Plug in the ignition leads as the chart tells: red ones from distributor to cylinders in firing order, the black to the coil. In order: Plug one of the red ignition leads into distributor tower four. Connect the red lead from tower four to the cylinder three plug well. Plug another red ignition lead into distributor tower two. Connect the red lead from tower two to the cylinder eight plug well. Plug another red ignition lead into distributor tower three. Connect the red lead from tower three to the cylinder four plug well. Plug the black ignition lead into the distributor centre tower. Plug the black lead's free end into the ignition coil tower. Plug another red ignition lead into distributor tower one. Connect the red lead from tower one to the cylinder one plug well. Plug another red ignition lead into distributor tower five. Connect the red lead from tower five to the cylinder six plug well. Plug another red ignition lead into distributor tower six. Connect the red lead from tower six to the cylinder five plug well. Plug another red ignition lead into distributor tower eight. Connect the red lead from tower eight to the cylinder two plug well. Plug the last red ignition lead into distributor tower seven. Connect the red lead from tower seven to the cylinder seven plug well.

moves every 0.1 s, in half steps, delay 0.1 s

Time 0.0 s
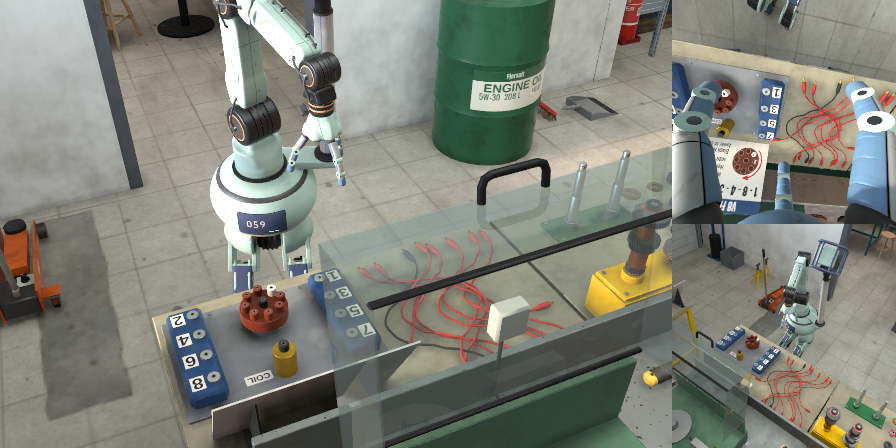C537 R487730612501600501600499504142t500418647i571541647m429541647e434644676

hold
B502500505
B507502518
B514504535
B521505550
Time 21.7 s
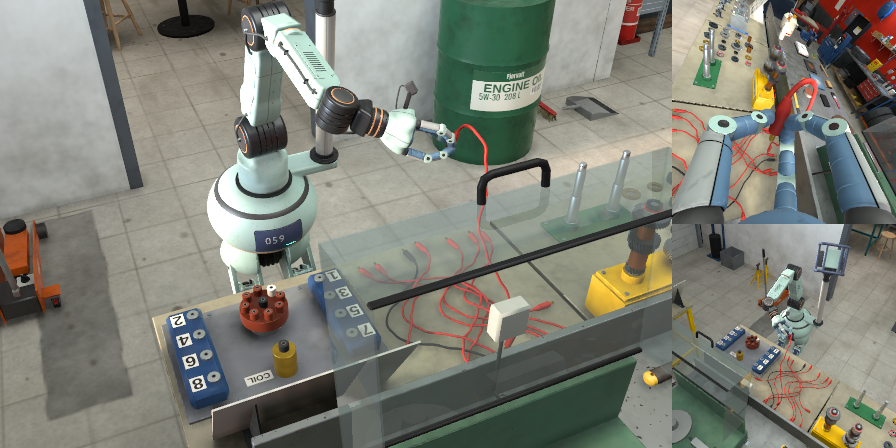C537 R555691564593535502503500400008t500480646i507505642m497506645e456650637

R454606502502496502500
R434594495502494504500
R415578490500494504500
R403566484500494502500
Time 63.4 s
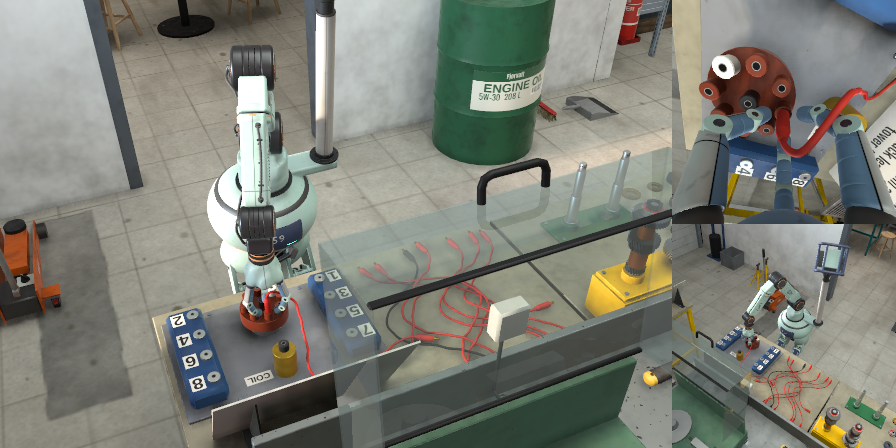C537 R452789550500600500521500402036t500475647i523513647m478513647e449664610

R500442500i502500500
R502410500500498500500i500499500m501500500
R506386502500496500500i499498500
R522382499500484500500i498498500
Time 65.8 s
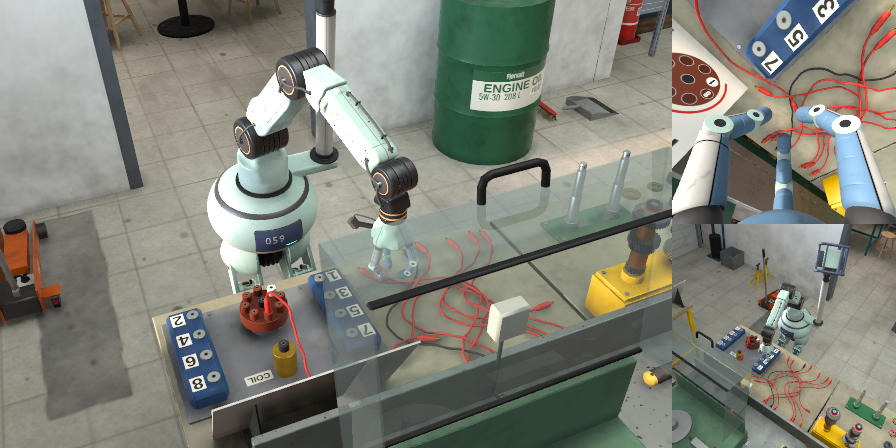C537 R527761547499600500572500569032t500476647i521512646m479512647e478670613

R542560498500438498500
R540564498500440498500
R538566498500440500500
R540564496500438500500
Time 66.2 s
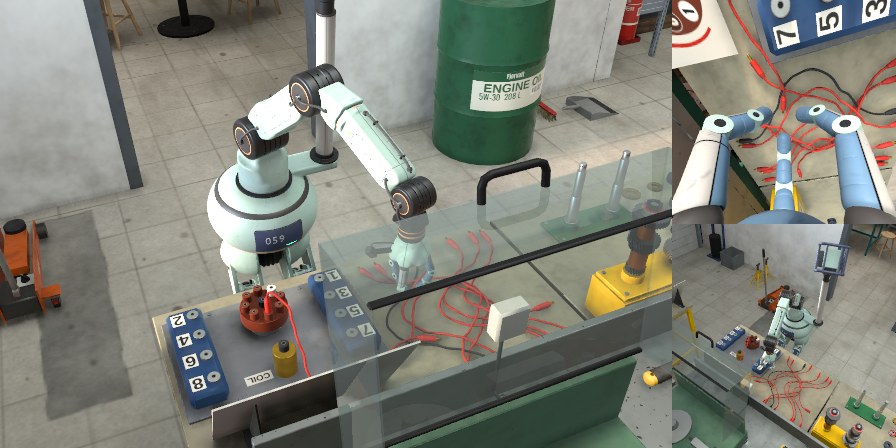C537 R537774546500600500533500595032t500476647i521512646m479512647e486679608

R540564496500440500500
R534560498500444500500
R532552499500450500500
R526540499500462498500
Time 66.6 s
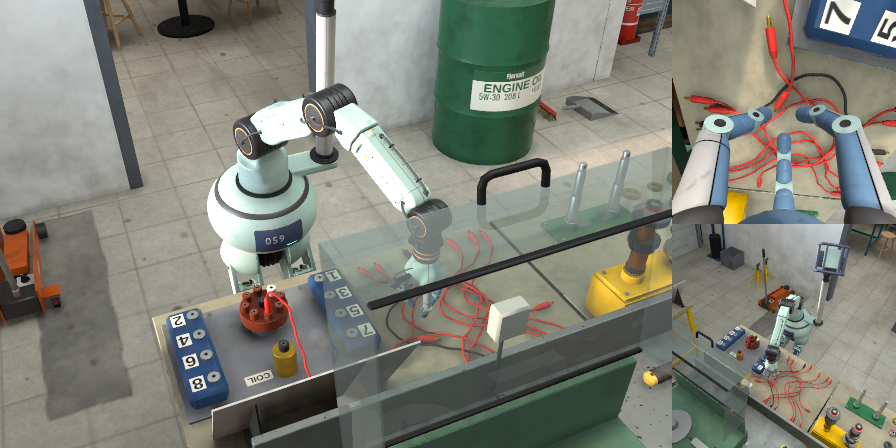C537 R545788546499600500488500599032t500476647i521512646m479512647e493690604

R518528499500474498500
R508514500500486500500
hold
hold
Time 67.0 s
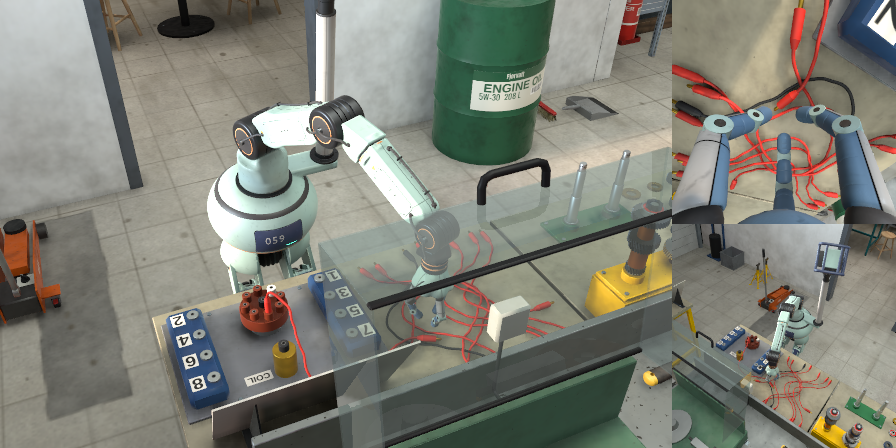C537 R550794546500600500467499594032t500476647i521512646m479512647e496696603

hold
hold
R500514502498506500500t500498500i502501500m498501500
R500530506498514502500
R501542512498522506500
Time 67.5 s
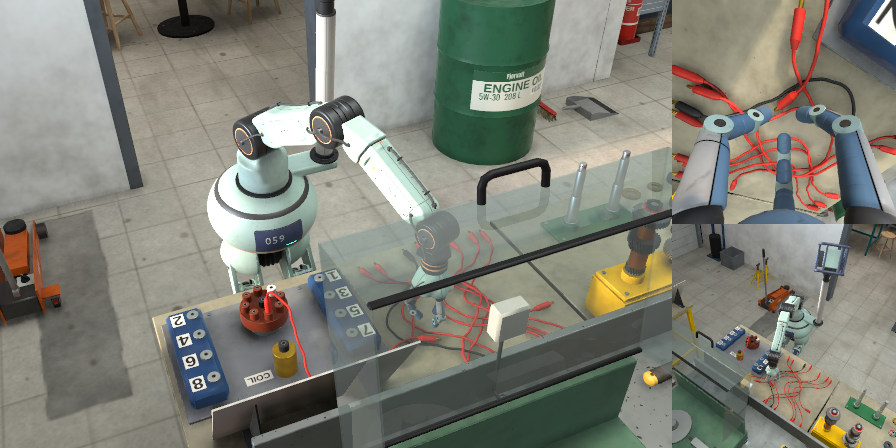C537 R550796546500600500468500595033t500475647i521512646m479512647e496696603

R501550514498526506500
R501554512498526506500
R500554510498522506500
R500548506500514504500
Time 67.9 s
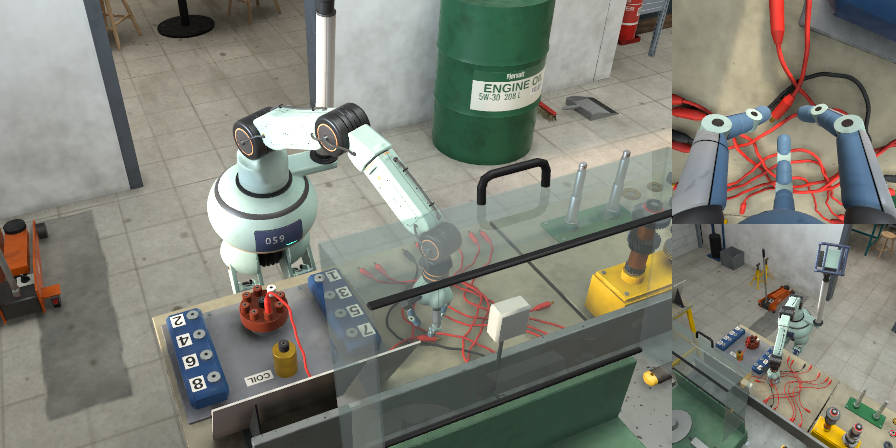C537 R550806548495600499486500599036t500474647i523513647m477513647e499701602

R498540504500508502500
R498530500
R498520500
R498514500
